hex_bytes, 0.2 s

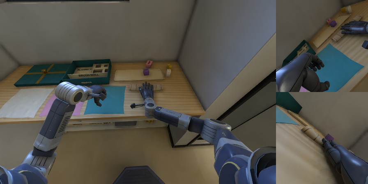R 55 622 517, 0 87 50, -1 -50 87, 27, tips 55 105 73, 26 141 98, 4 152 104, -18 143 100, -40 123 85. L -209 479 369, 1 100 6, -16 6 -99, 45, tips 15 -17 124, 21 -77 125, 4 -77 125, -13 -78 122, -28 -80 109. Base. Camera 1415, 0 74 67, 100 0 0

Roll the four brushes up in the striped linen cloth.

809844823800800800B5980080080080780C7F48008157E68018197F6800800800800800800800800800879800800800800800800800800800800800800800800800800800800
